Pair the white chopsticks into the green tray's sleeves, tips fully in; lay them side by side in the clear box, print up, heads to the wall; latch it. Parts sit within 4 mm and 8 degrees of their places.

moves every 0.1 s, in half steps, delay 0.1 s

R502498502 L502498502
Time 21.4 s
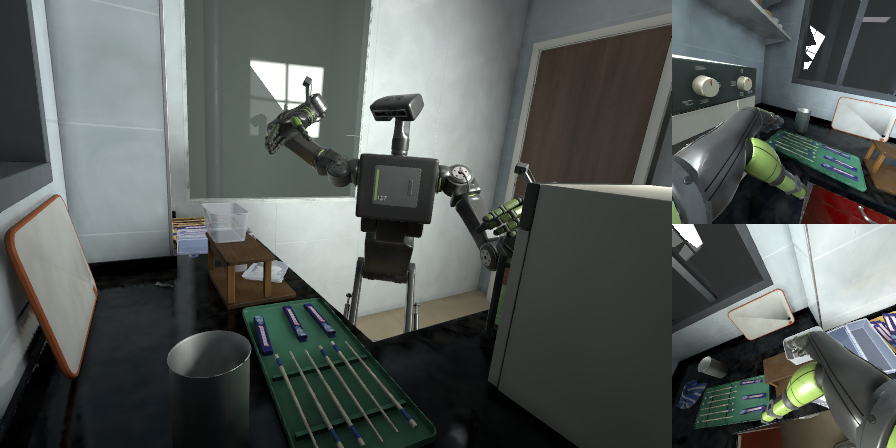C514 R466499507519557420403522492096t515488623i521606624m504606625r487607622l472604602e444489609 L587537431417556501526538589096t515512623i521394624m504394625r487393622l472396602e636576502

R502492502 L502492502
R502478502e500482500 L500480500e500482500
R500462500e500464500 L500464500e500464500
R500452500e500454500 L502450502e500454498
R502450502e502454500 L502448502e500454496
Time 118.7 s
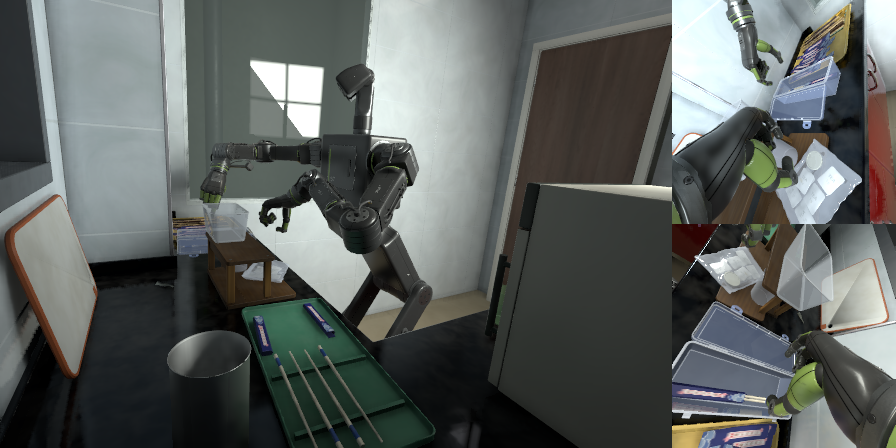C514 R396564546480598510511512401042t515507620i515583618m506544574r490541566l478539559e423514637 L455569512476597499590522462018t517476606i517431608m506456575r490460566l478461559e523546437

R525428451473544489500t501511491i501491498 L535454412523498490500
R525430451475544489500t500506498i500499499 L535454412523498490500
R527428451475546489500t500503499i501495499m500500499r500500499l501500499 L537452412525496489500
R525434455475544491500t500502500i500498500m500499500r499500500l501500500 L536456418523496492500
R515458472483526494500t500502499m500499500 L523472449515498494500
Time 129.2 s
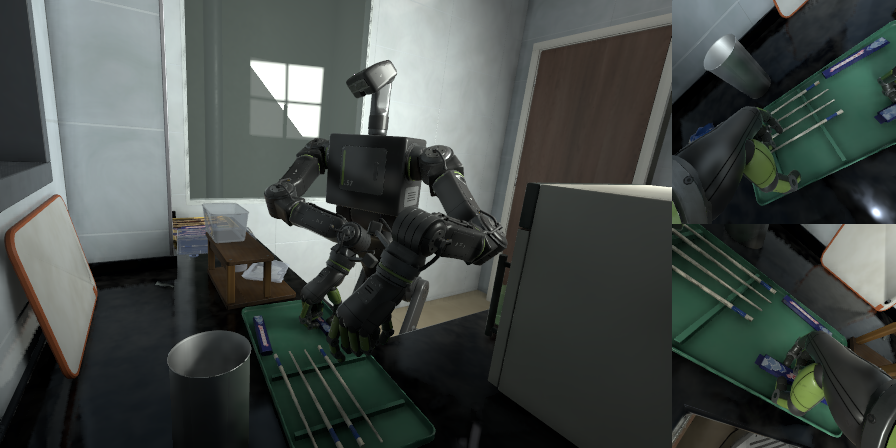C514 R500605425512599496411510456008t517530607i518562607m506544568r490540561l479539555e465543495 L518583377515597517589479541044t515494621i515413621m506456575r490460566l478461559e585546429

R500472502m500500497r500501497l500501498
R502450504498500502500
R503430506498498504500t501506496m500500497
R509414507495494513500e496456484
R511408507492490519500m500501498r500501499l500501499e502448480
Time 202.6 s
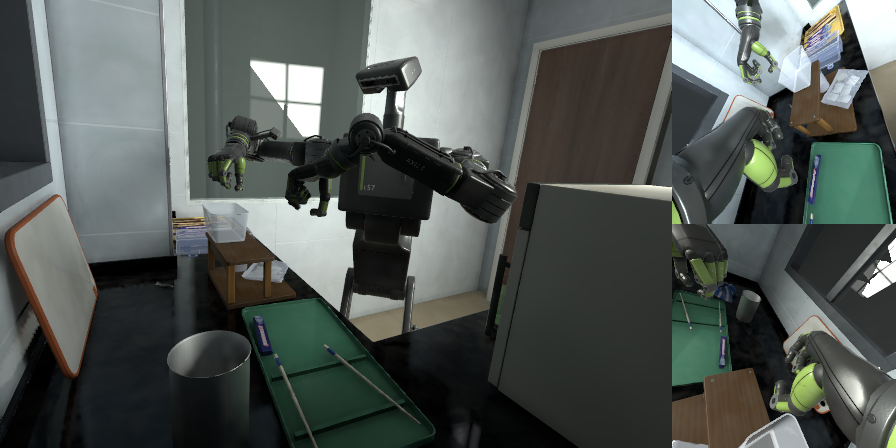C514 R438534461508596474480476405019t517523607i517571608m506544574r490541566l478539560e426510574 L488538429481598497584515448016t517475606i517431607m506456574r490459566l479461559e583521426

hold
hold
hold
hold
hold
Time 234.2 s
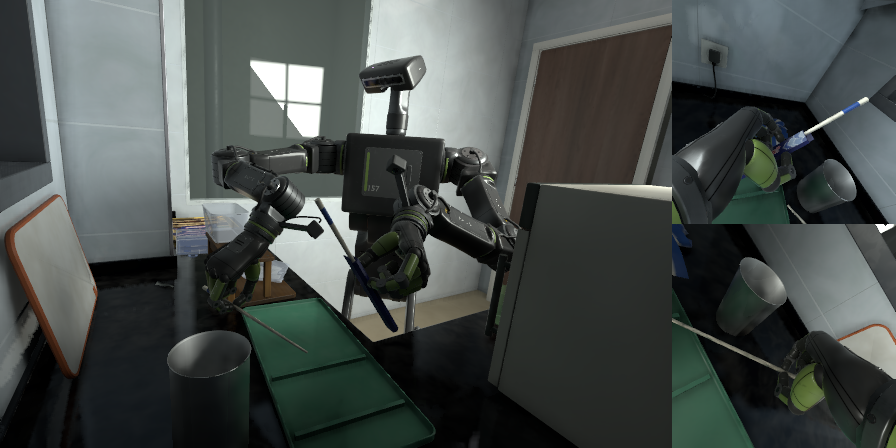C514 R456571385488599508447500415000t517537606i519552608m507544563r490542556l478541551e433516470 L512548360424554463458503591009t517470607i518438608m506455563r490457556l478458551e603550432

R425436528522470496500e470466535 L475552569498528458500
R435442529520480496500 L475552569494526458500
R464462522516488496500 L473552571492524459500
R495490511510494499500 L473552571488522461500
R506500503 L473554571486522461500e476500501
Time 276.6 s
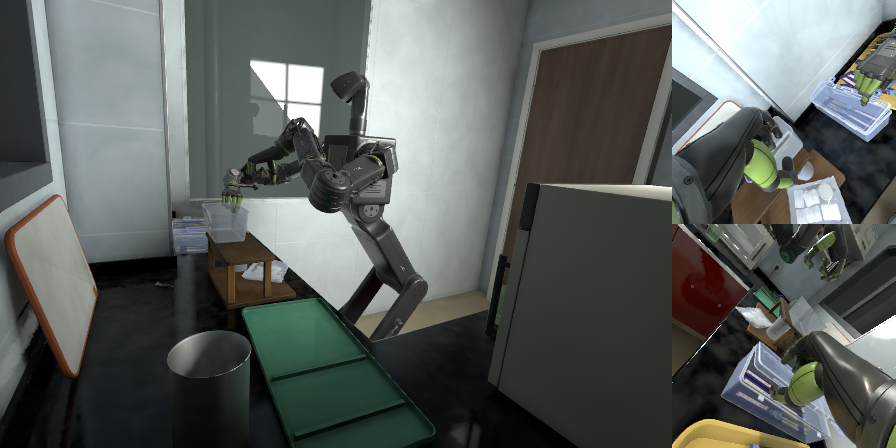C514 R407576569499593462539466414022t515521624i515573625m506543575r490540566l478539559e435540668 L441536521485599504598514513019t517477607i517430607m506457574r490460566l478461559e500529460

R521494454530500513500
R513494470519500510500
hold
hold
hold
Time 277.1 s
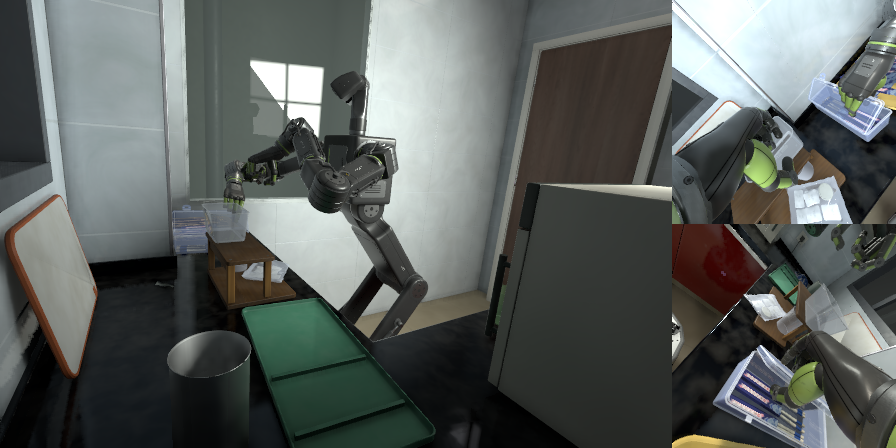C514 R410576561490597479541485410022t515521624i515573625m506543575r490540566l478539559e429537662 L441536520485599504598514513019t517477607i517430607m506457574r490460566l478461559e500529460

hold
hold
R495488511492502497500
R488476523481504492500
R485472530477504490500
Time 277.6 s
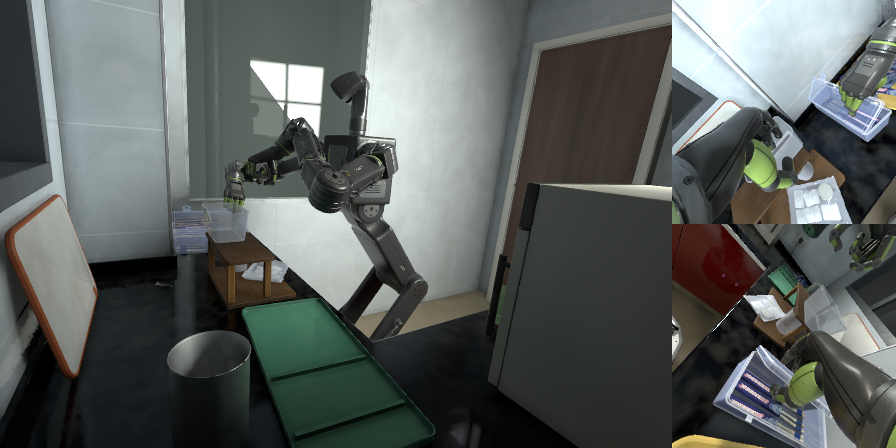C514 R409574563492596475540480411022t515521624i515573625m506543575r490540566l478539559e431537665 L441536520485599504598514513019t517477607i517430607m506457574r490460566l478461559e500529460

R487474528477504490500
R487478528477502490500
R485486530477502490500
R487508530479502490500
R489528525481502492500
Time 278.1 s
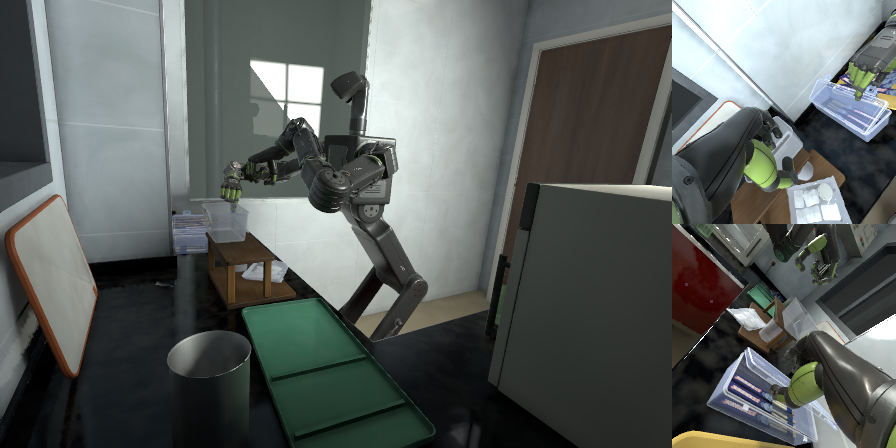C514 R405569570499590456535459416022t515521624i515573625m506543575r490540566l478539559e437539672 L442536521485599504598514513019t517477607i517430607m506457574r490460566l478461559e500529460

R494536519483500494500
R497536512485500494500
R497536510485500494500
R499532508487500495500
R500522504492500497500e506512495
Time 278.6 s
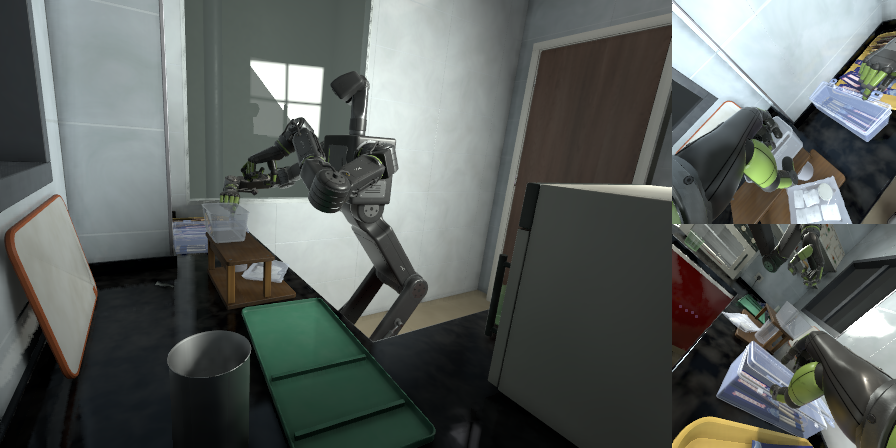C514 R403579575505581441530442424022t515521624i515573625m506543575r490540566l478539559e443548673 L441536521485599504598514513019t517477607i517430607m506457574r490460566l478461559e500529460

R502510502
R502502500
R502502500498500500500
R502502500
R502502500
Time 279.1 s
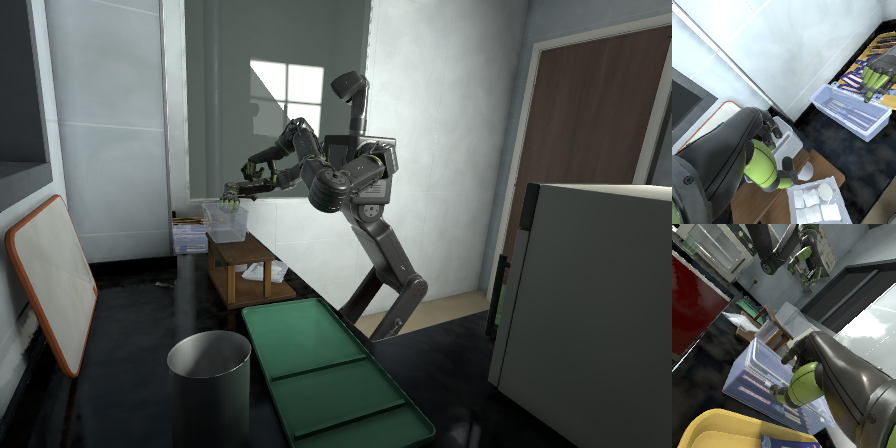C514 R403582575506578438530439426022t515521624i515573625m506543575r490540566l478539559e443548672 L441536521485599504598514513019t517477607i517430607m506457574r490460566l478461559e500529460

R502502500
R502502500
R502502498498500500500
R504502498
R504502500
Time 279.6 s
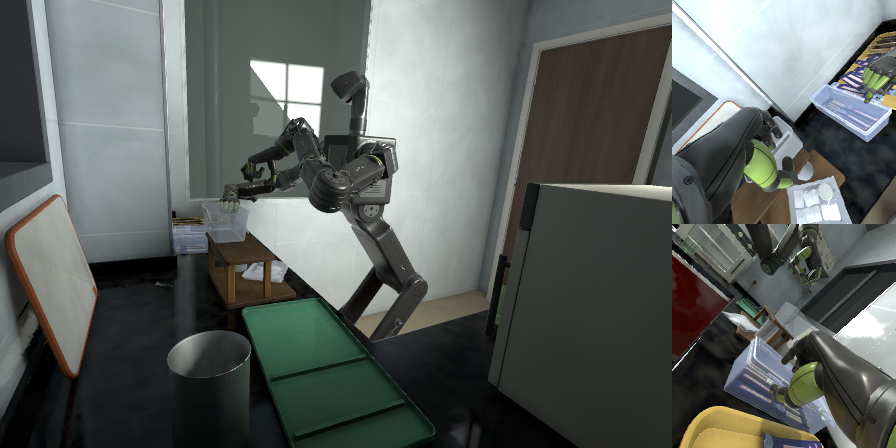C514 R403583575506578437530439427022t515521624i515573625m506543575r490540566l478539559e443549672 L441536521485599504598514513019t517477607i517430607m506457574r490460566l478461559e500529460

R502502502
R495502515
R491502525
R489502531
R491500529
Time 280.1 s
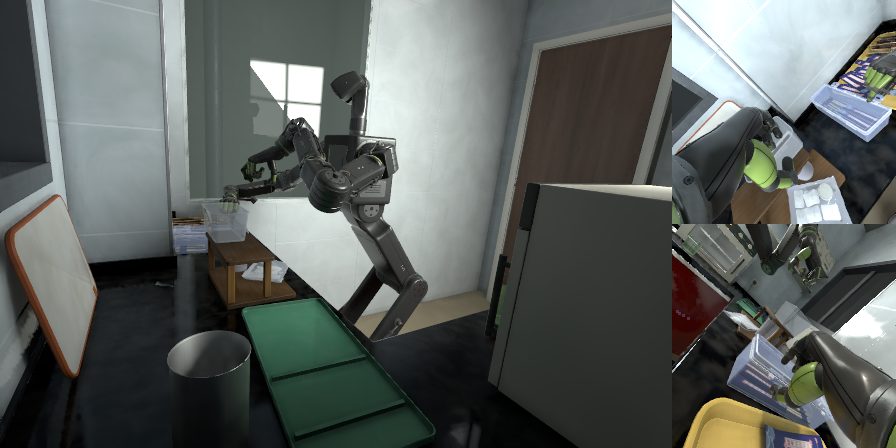C514 R402584578506578437530439427022t515521624i515573625m506543575r490540566l478539559e444549672 L441536521485599504598514513019t517477607i517430607m506457574r490460566l478461559e500529460

R494498519
R501498506
hold
hold
R504466498502500500500
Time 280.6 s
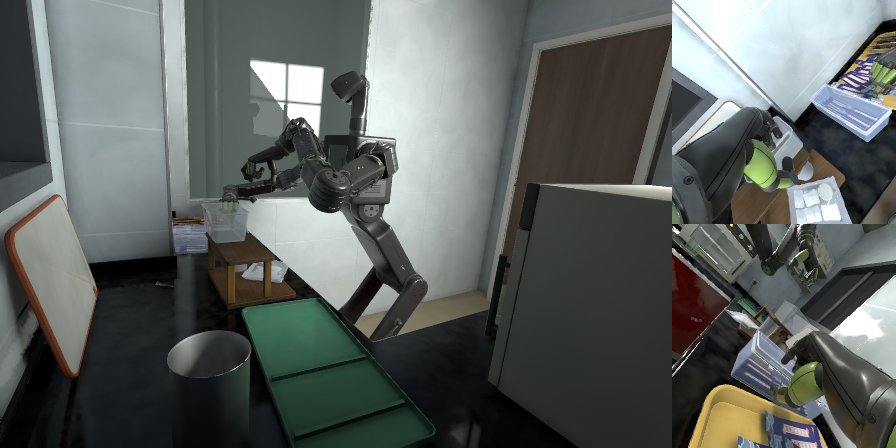C514 R400585582506578437530439427022t515521624i515573625m506543575r490540566l478539559e444549674 L441536521485599504598514513019t517477607i517430607m506457574r490460566l478461559e500529460

R505438491504500502500
R511446475515500506500
R518472458525500509500e473468495
R521488450529500511500
R521494450530500513500
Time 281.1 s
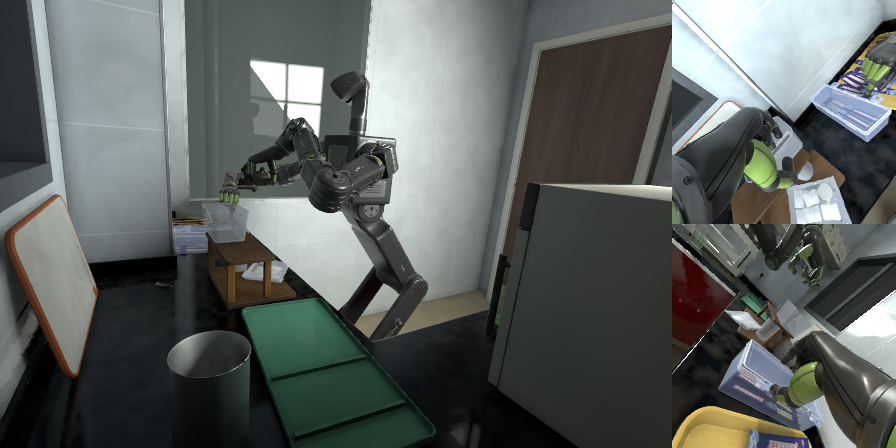C514 R403575575501587451533454418022t515521624i515573625m506543575r490540566l478539559e439541674 L442536521485599504598514513019t517477607i517430607m506457574r490460566l478461559e500529460

R523498449530500513500
R523498449529500511500
R521498452529500511500
R519498454527500511500
R513498470517500508500
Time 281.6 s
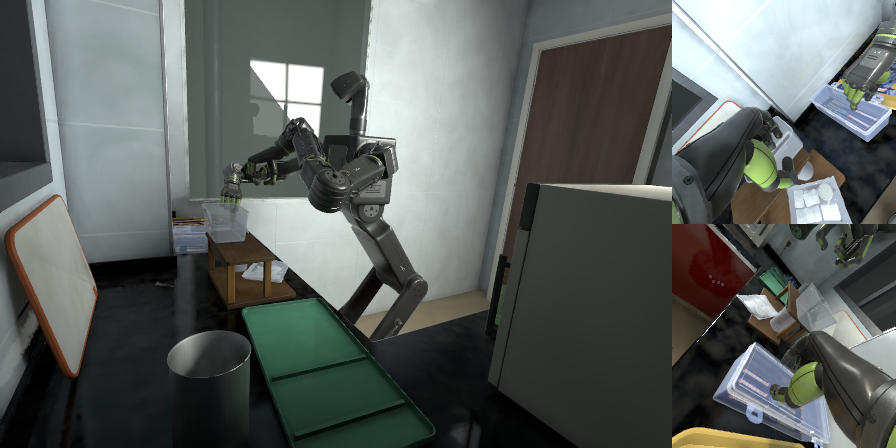C514 R408576562491597477537481409022t515521624i515573625m506543575r490540566l478539559e430538663 L441536521485599504598514513019t517477607i517430607m506457574r490460566l478461559e500529460

hold
hold
hold
hold
hold
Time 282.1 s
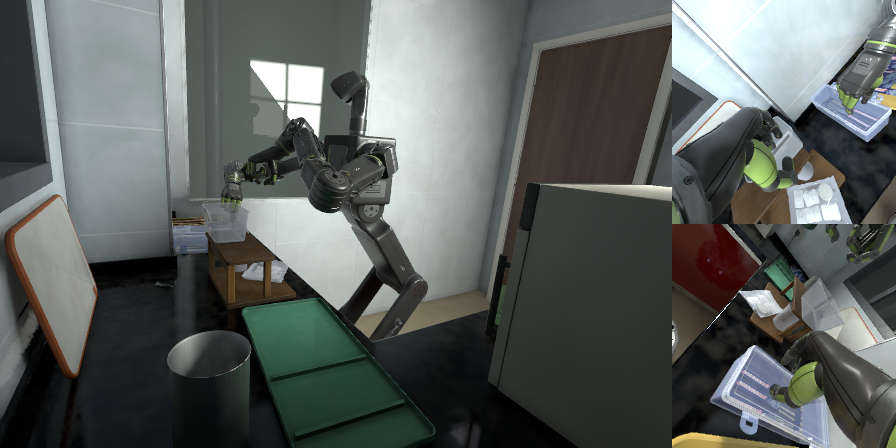C514 R408576561490597479537484409022t515521624i515573625m506543575r490540566l478539559e429537662 L442536521485599504598514513019t517477607i517430607m506457574r490460566l478461559e500529460

Rt500494501i500509500m500501504r500500501
Rt499475500i500524498m498513523r499502515l501499505
Rt499458493i501546488m497546539r497525542l499507529
Rt500455486i506544485m498577530r495565545l494541545
Rt499467484m500574509r498581524l488578525
Rt500481486i505515490r501562501l490575499
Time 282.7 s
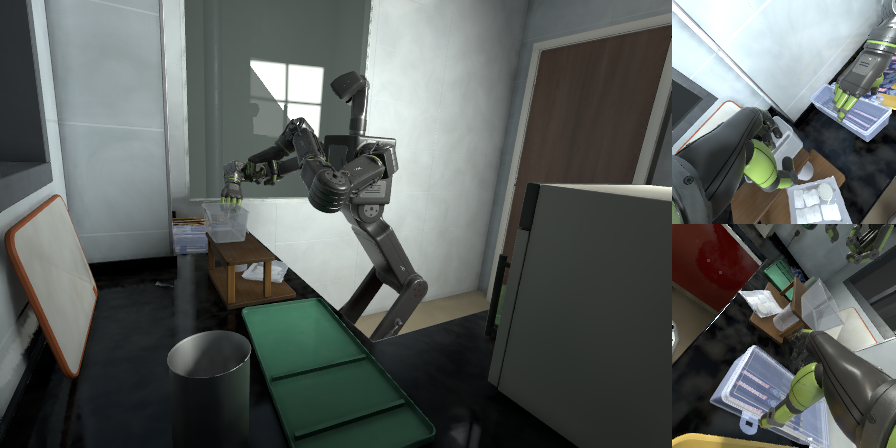C514 R408576561490597479537484409096t514472614i520623612m504613615r486596616l473576606e429537662 L442536521485599504598514513019t517477607i517430607m506457574r490460566l478461559e500529460

Rt501493493r502527493
Rt501497496i500504497r501514493l502515488
R502502500t501503503i500495505m500495505r500500502l504499501
R502522500t500511509i500488510m500489510r500495506l503498502
R502544500t500511509i500488510m500489510r500490508l502496504
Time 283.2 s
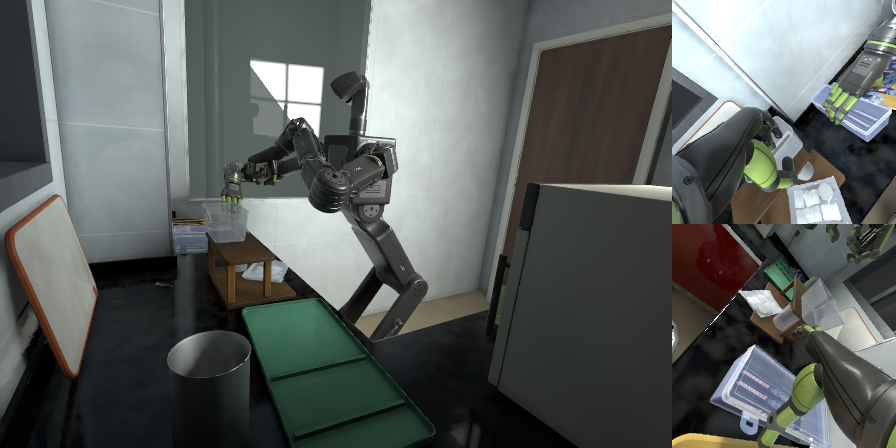C514 R408578561490597479537484409096t515468610i521624612m504625613r488624610l471618591e430538661 L442536521485599504598514513019t517477607i517430607m506457574r490460566l478461559e500529460

R502542500t500505504i500499500m500500499r500496503l501498502e504512498
R502530500t500503502i500499500m500500499r500497502l501497503
R502524500t500505502i500498500m500500499
R502524500r500497502l500497503
R502514500
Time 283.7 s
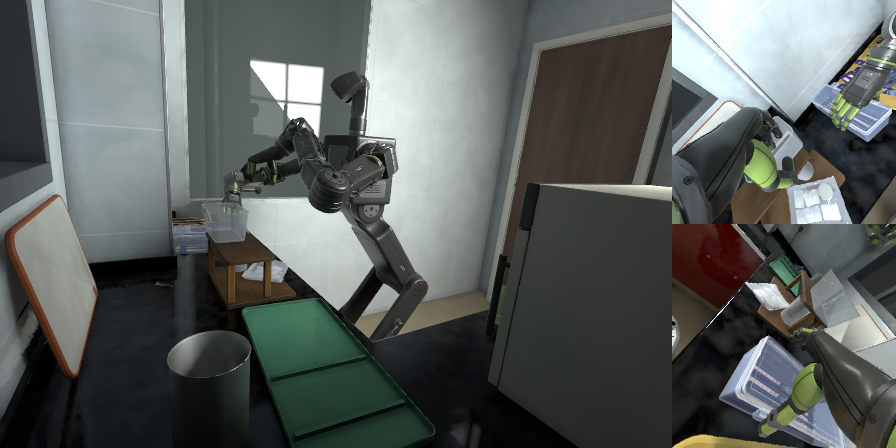C514 R408587561490597479537484409096t515476616i521618616m504621616r488618615l472615594e431541661 L442536521485599504598514513019t517477607i517430607m506457574r490460566l478461559e500529460

Rt500504502i500498502m500498501r500498502l500497502
Rt500502501i500499501
Rr500498501l500499501
Rt500502501i500498501m500498502r500497501l500498501
Rt500503502i500497502m500498502l500498502
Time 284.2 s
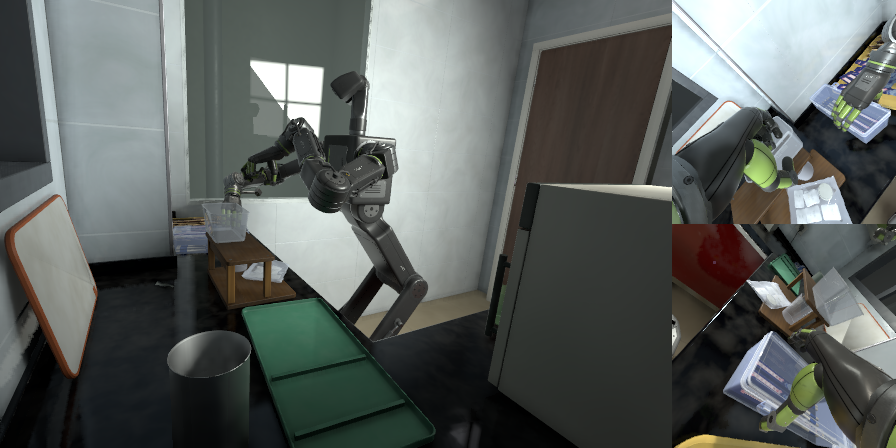C514 R408588561490597479537484409096t515479618i521616617m504618617r488615617l472612596e431542661 L441536521485599504598514513019t517477607i517430607m506457574r490460566l478461559e500529460

Rt500505502i500497502m500497502r500498501
R502496500t499496498i500502499m500500501r500504497l500504497
Ri500503499m500501500
Rt500494498
Rt501498500
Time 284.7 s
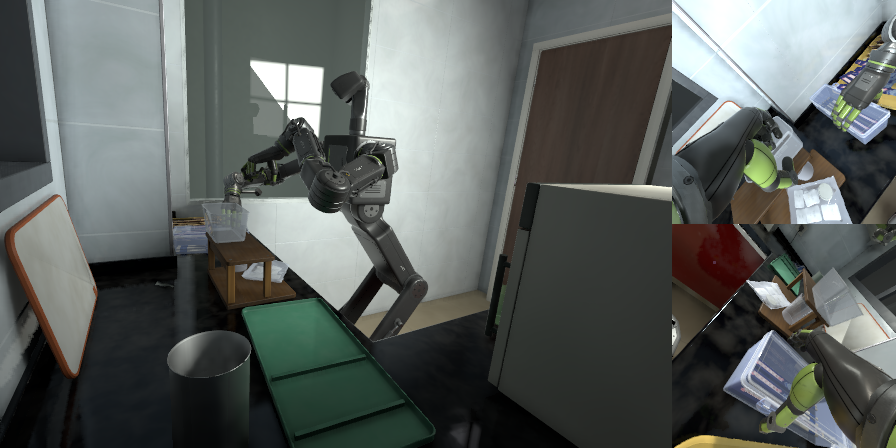C514 R408588561490597479537484409096t514477617i521617618m504617619r488617615l472613596e431542661 L442536521485599504598514513019t517477607i517430607m506457574r490460566l478461559e500529460

Rt501500500
Rt500509505i500488507m500488507r500490507l500489507
Rt500513506
R500498502i500486506m500487505r500489506l500491506
R500498504t500505502i500496502m499500500r500492502
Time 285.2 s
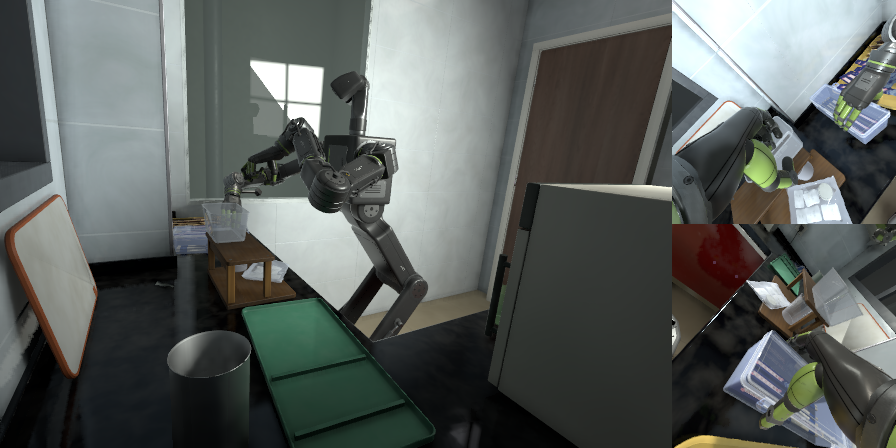C514 R408588561490597479537484409096t515483621i521610622m504607625r488609621l473601604e431542661 L442536521485599504598514513019t517477607i517430607m506457574r490460566l478461559e500529460

R500500504t500514504i500491503m500499499
R500500504t501526506i500487504m500496500r500498501
Rt501534506i499481505m500493501r500495501
Rt501530504i499480505m500492501r500494502
Rt501527504
Rm500491501r500493502
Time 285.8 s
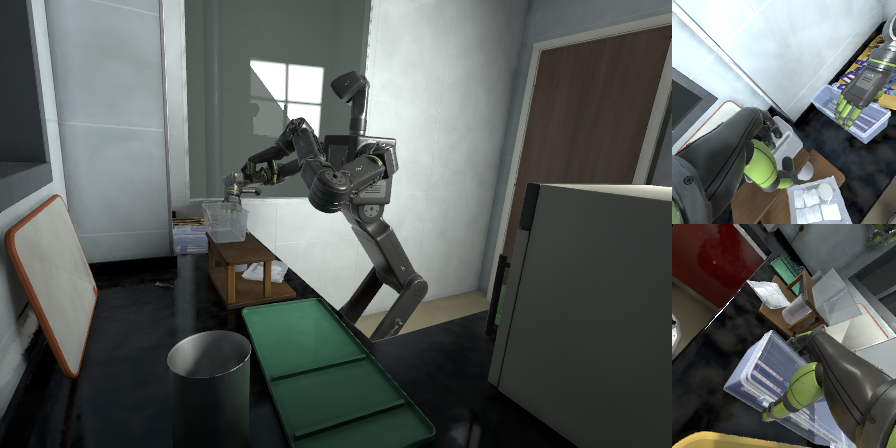C514 R408588562490597479538484409096t514489623i521610623m504607624r488607621l473601604e431541661 L442536521485599504598514513019t517477607i517430607m506457574r490460566l478461559e500529460

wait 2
R504500502
R509500505
R515502506
R519502506
R519502506
R517502506
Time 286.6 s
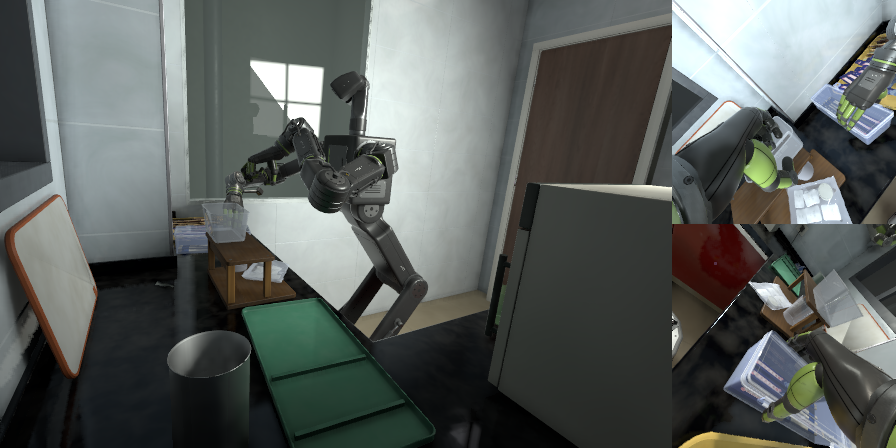C514 R410588563490597479538485409096t513489623i520609623m504607625r487606622l473601604e432541663 L442536521485599504598514513019t517477607i517430607m506457574r490460566l478461559e500529460

R515502505t503526504
R512502503
hold
hold
hold
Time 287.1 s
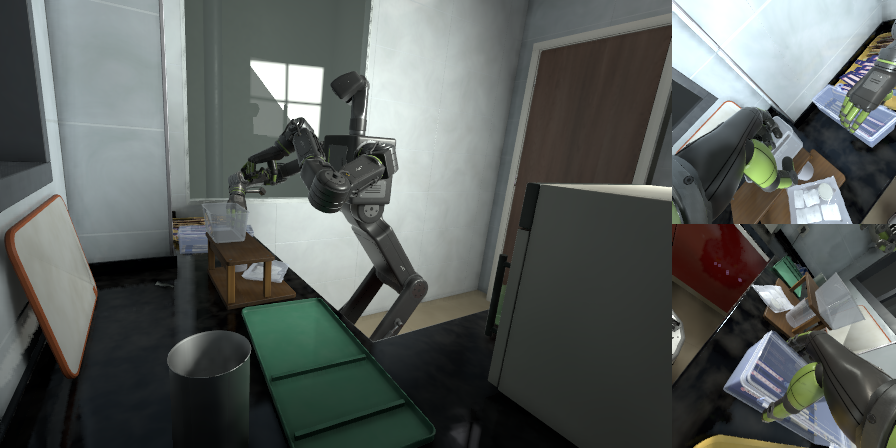C514 R412588564489597479538485409096t514488623i520609623m504607625r487606622l473601604e432541664 L441536521485599504598514513019t517477607i517430607m506457574r490460566l478461559e500529460

R502498500500500500500
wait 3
Rt501515504i500489504m500495501r500497501
Rt500503501i500498501m500499500r500499500l500501500
Rt500499500i500501499m500502499r500502499l500501499
Rt500498499i500504497m500504497r500504498l500503498
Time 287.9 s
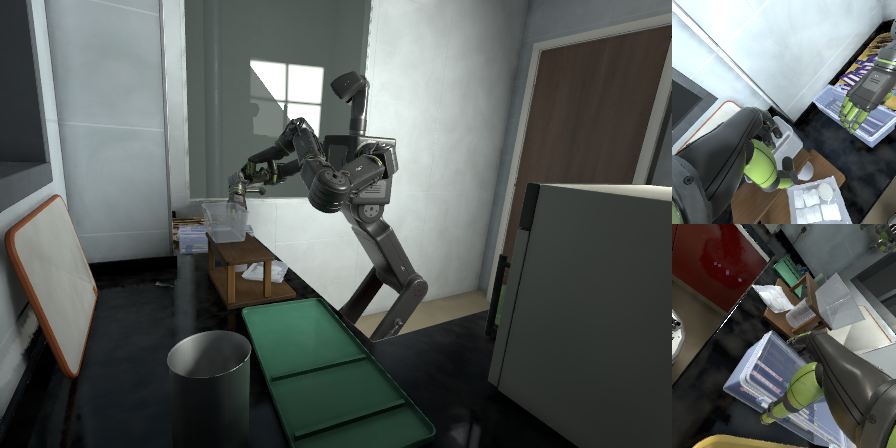C514 R412587564489597480538485409096t514486622i521610622m504607625r487606622l473601604e432541664 L442536521485599504598514513019t517477607i517430607m506457574r490460566l478461559e500529460

Rt501495498i500507495m500508495r500505497l500508495
Rt500488493i500513491m500512493r500509495l500513491
Rt503490493i501514489m500507497r500508495l500509494
Rt498493494i501508493l499506496
Rt500501499i500497501
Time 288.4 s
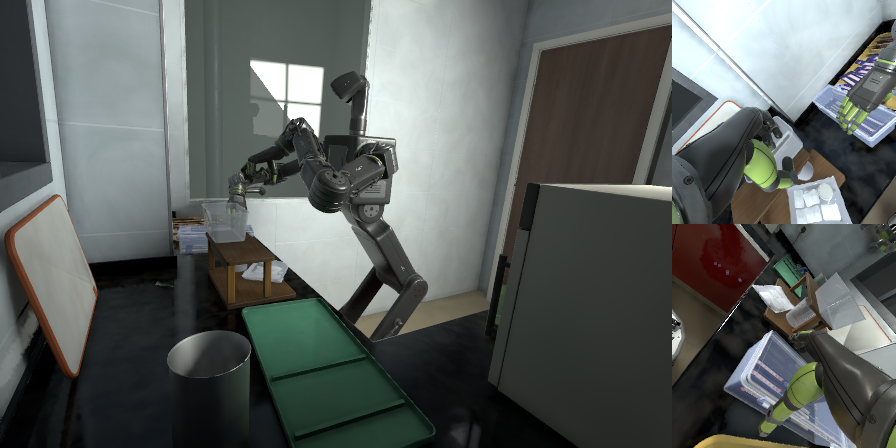C514 R412588564490597480538485409096t515474616i521621616m504618618r487615617l473613596e432541664 L441536521485599504598514513019t517477607i517430607m506457574r490460566l478461559e500529460

Rt500503502i500493505
Rt502503502
Rt501502501
hold
hold
hold
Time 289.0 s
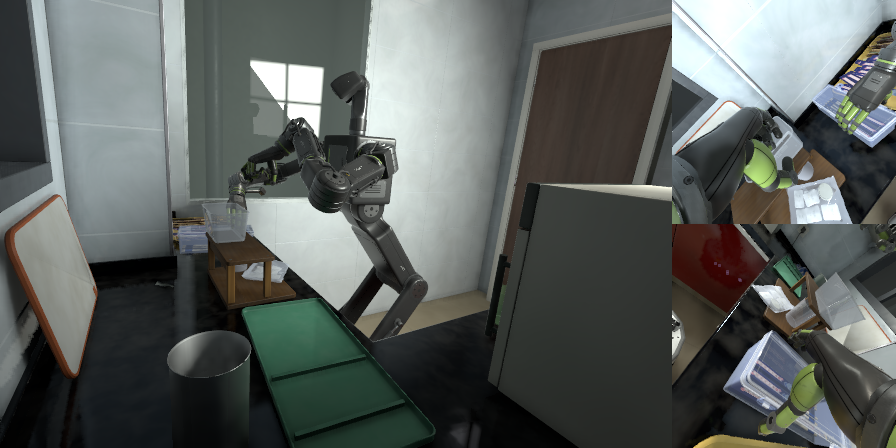C514 R412588564490597479538485409096t516477616i521617618m504618619r487617615l472615595e432541664 L441536521485599504598514513019t517477607i517430607m506457574r490460566l478461559e500529460

hold
R502492500
R504478502
R506464501
R506458499
R489462493500502500500
R454478481
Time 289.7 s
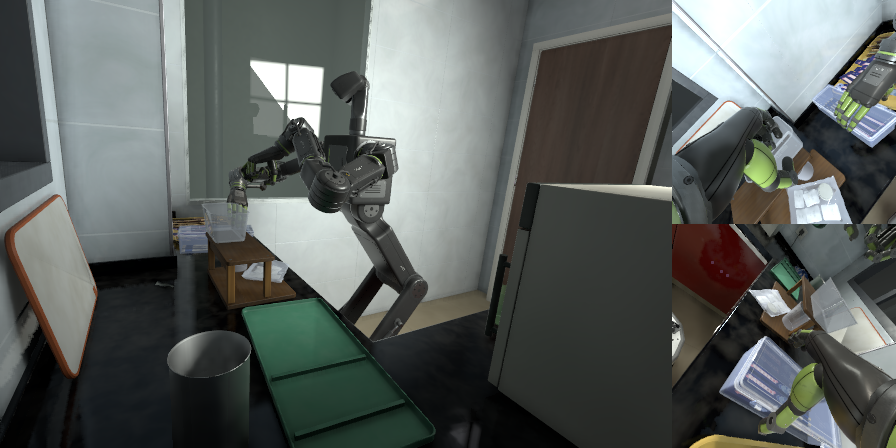C514 R412580564489597479537485409096t516477616i521617618m504618619r487617615l472615595e431538664 L442536521485599504598514513019t517477607i517430607m506457574r490460566l478461559e500529460

R426494468500502500500
R418498464500502500500
R418496464
R420496464500502500500
R418498464500504502500e474490426
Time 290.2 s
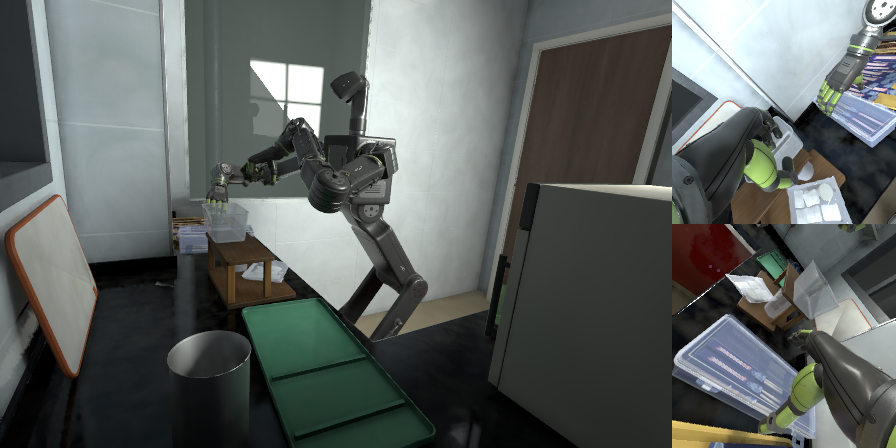C514 R392579555490597480536484408096t516477616i521617618m504618619r487617615l472615595e424540647 L441536521485599504598514513019t517477607i517430607m506457574r490460566l478461559e500529460

R418498464e476484422
R431502471
R456516481
R481524492498502502500
R496526500
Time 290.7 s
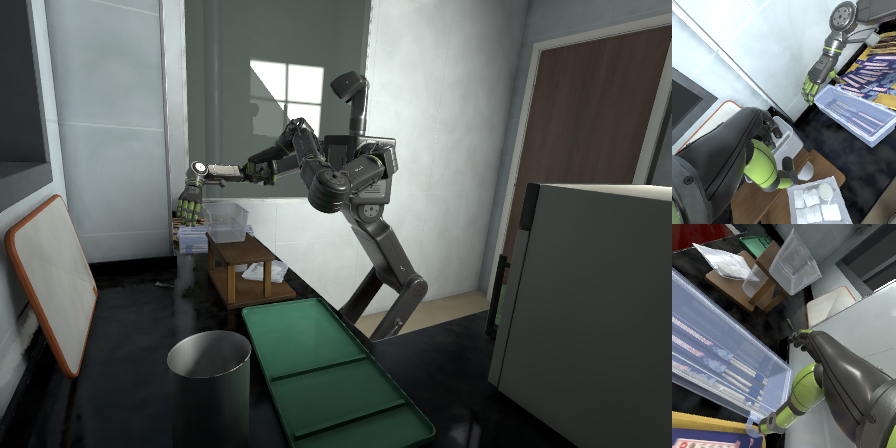C514 R374581547490597480535485407096t516477616i521617618m504618619r487617615l472615595e420537632 L441536520485599504598514513019t517477607i517430607m506457574r490460566l478461559e500529460

R502524502t501500500
R502524502t500500501
R502520500
hold
Rt499501500
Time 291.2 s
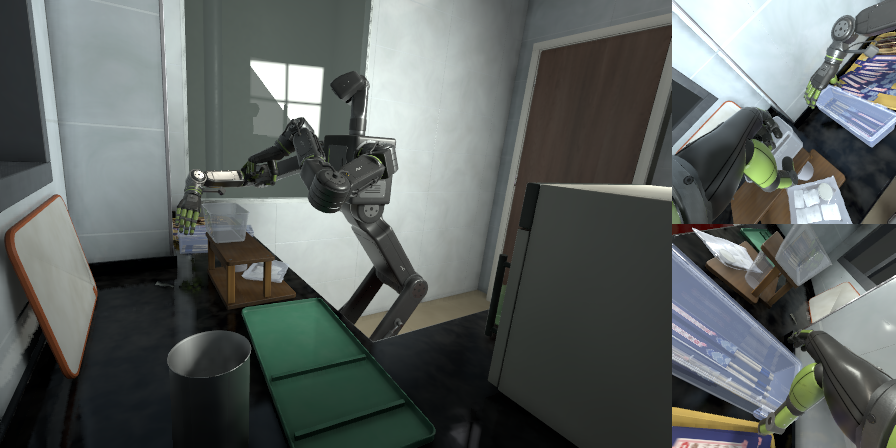C514 R374588548489597479534484407096t516476617i521617618m504618619r487617615l472615595e422541630 L442536521485599504598514513019t517477607i517430607m506457574r490460566l478461559e500529460

hold
R502498502
hold
Ri500491506m500490506r500491506l500491507
Ri500488507m500487506r500489506l500489508
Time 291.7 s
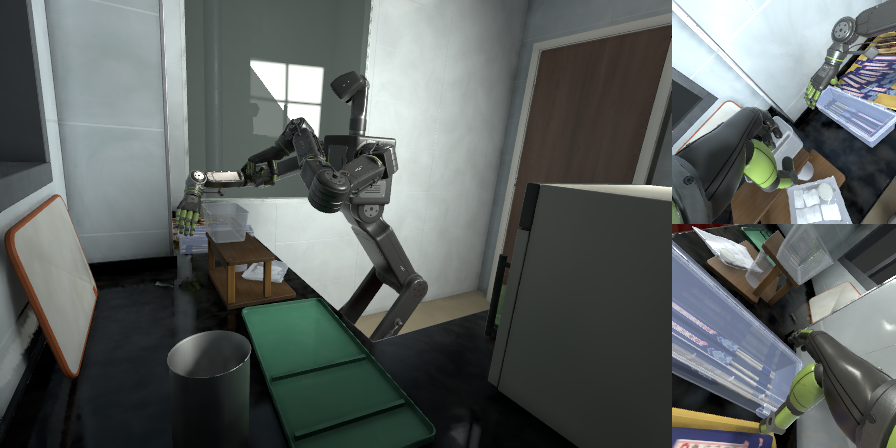C514 R374588547489597479534484407096t515477617i521617618m504617619r487617615l472614595e422541630 L442536521485599504598514513019t517477607i517430607m506457574r490460566l478461559e500529460

R502496502i500486507m500487505r500488505l501490507
R500496504i500492503m500489502r500489502l501494504
R501498506i500499500m500495500r500495501l500498501
Rt500507503i500497501m500499500r500496500l500496502
R502498504t500508503
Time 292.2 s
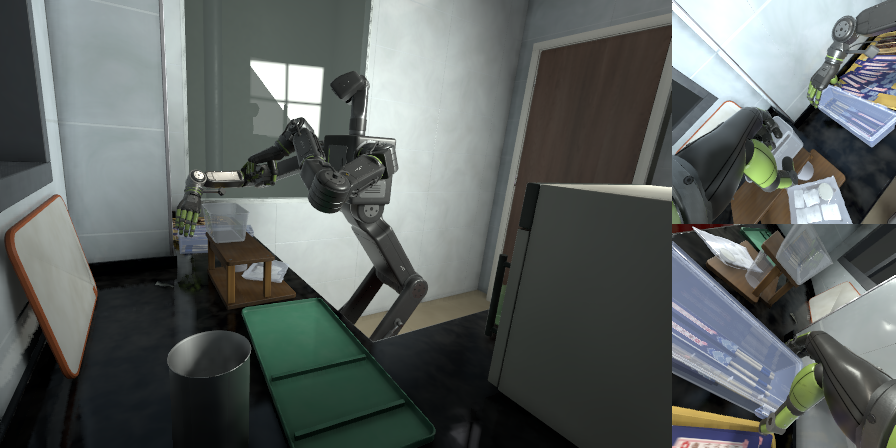C514 R374588548489597479534484407096t515477617i521605624m504601625r487602621l472601604e422541631 L442536520485599504598514513019t517477607i517430607m506457574r490460566l478461559e500529460

Rt500508504i500496502m500499501r500498500
Rt501505502i500494502m500498501r500496501
Rt501506502i500492503m500497501l499502499
Rt502509503i500490503m500495500r500496501l499501500
Rt502510503
Rt502510503i500490503m500495500r500496501
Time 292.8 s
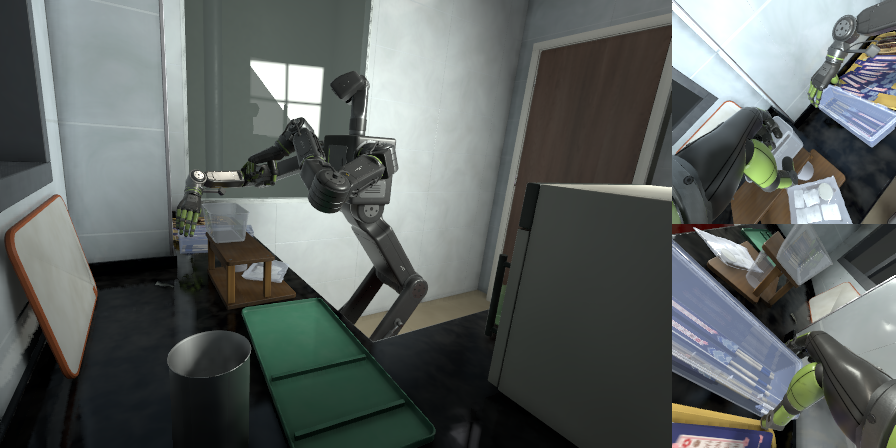C514 R374588548489597479534484407096t514482620i521604625m504601626r487601622l472596607e422541631 L442536521485599504598514513019t517477607i517430607m506457574r490460566l478461559e500529460

Rt502511503i500489503
hold
Rt502512503i499487503m500494500
Rt502513503i499486503m500493500r500495501
Rt503514503
Rt503515503i500486503m500492500
hold
Rt501509502i500491502m500495500r500497501
Rt500501500i500499500m500499500r500499500
Rt500498499i500501500m500502500r500502500l500501499
Rt500496497i500503499m500504500r500503500l500503498
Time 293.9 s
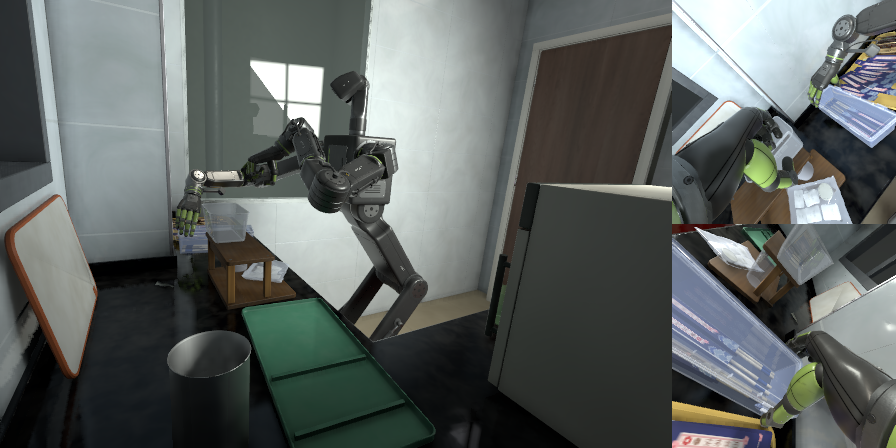C514 R373588548489597480534485407096t514482620i521605624m504602625r487602622l472597606e421540631 L442536521485599504598514513019t517477607i517430607m506457574r490460566l478461559e500529460

R502500500t500494497i500508496m500512496r500512496l500508495
Rt501490493i500513492m500515493r500515493l501513492
Rt500491494i500515490m500511494r500510495l501511493
Rt500499499i500512492r500505497l500509494
Rt501503502i500501498l499505496
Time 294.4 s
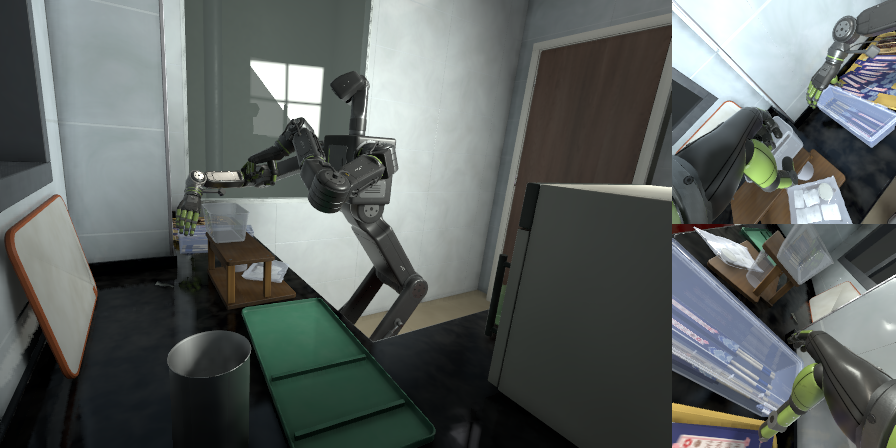C514 R373588548489597479534484407096t514471613i521620615m504617619r487617616l472611597e422541631 L442536521485599504598514513019t517477607i517430607m506457574r490460566l478461559e500529460

Ri500497502
Rl500501499
Rt500502501
Ri500499501
hold
hold
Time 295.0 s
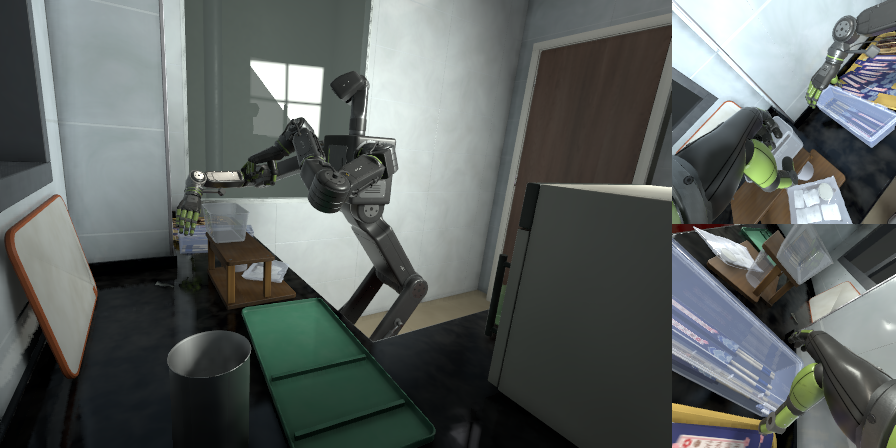C514 R373588548489597479534484407096t515477617i521617618m504617619r487617615l472613596e422541631 L442536521485599504598514513019t517477607i517430607m506457574r490460566l478461559e500529460

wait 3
R502490502
R502474502
R502460502
R504456500
R504450502
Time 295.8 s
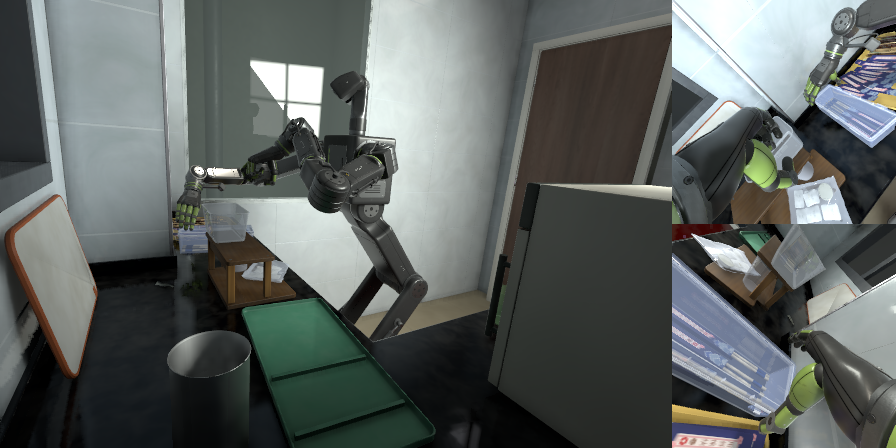C514 R373582548489597479534484407096t515477617i521617618m504617619r487617615l472613596e421539632 L442536521485599504598514513019t517477607i517430607m506457574r490460566l478461559e500529460

R507430505500502498500
R516422518501508494500e493466531
R534428537501518486500e502472562
R550444551498524480500
R550454555498526480500
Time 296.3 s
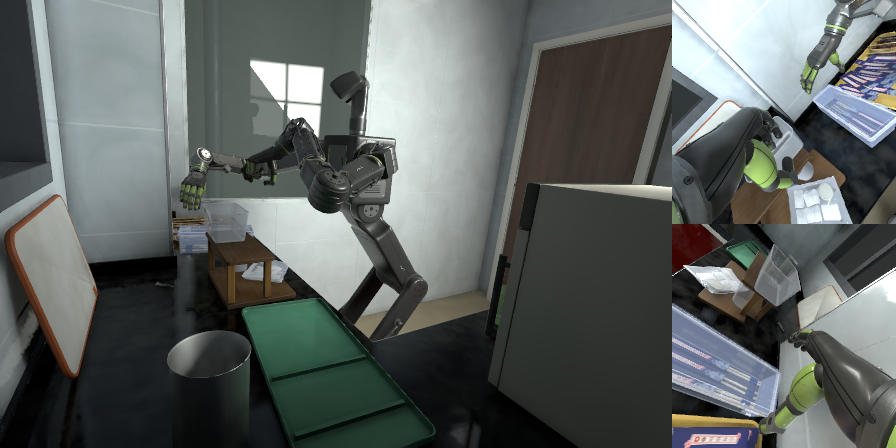C514 R380564555495598480521481404096t515477617i521617618m504617619r487617615l472613596e421532645 L442536521485599504598514513019t517477607i517430607m506457574r490460566l478461559e500529460

R541462546498522482500
R527476527499512488500
R513490511499506494500
R506496503
hold
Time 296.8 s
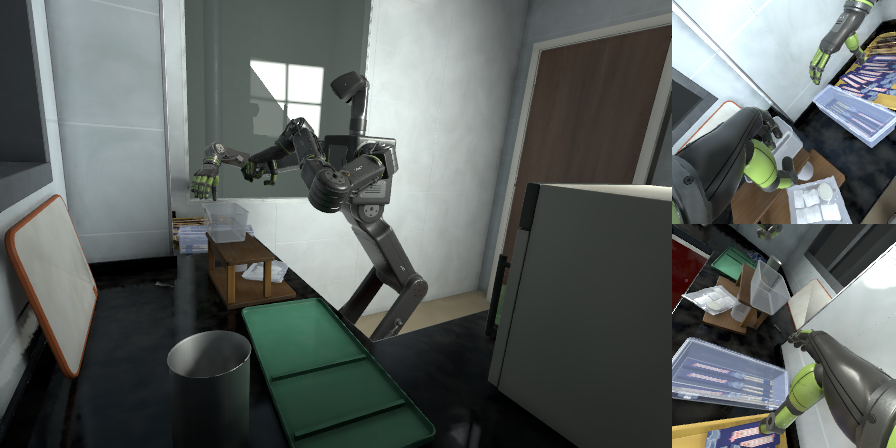C514 R386558562501598479508479403096t515477617i521617618m504617619r487617615l472613596e424530656 L441536521485599504598514513019t517477607i517430607m506457574r490460566l478461559e500529460

R502496500
hold
hold
hold
hold
